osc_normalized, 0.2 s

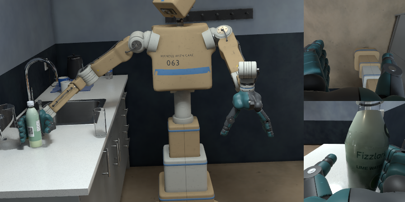R 439 -757 100, 100 3 -1, 3 -100 -1, 103, tips 0 -66 181, 43 63 184, 14 63 184, -14 63 184, -43 63 184. L 653 242 141, 0 0 -100, 0 -100 0, 156, tips 0 97 180, 43 -93 183, 14 -93 183, -14 -93 183, -43 -93 183. Camera 2326 -107 772, -96 -3 -28, -2 100 -5

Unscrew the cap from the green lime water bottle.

[0.061, -0.017, -0.009, 0.006, -0.007, 0.032, -0.33, 0.000, 0.000, 0.000, 0.000, 0.000, 0.000, 0.000, 0.000, 0.000, 0.000, 0.000, 0.000, 0.000, 0.000, 0.000, 0.000, 0.000, 0.000, 0.000, 0.000, 0.000, -1.00, 0.000, 0.000, 0.000, 0.000, 0.000, 0.000, 0.000, 0.000, 0.000, 0.000, 0.000, 0.000, 0.000, 0.000, 0.000]
